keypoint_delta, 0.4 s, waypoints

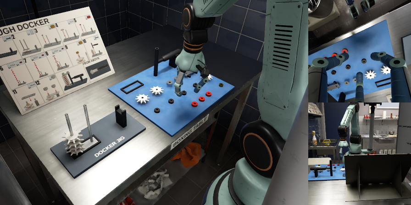R 132 482 656, -1 100 0, -99 -1 15, 58, tips 0 -37 146, 33 19 146, -32 19 147. Base. Camera 598, 3 65 76, 100 -4 0

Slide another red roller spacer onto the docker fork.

R550546530502500502502502502t500500500i500500500m500500500 B500500500
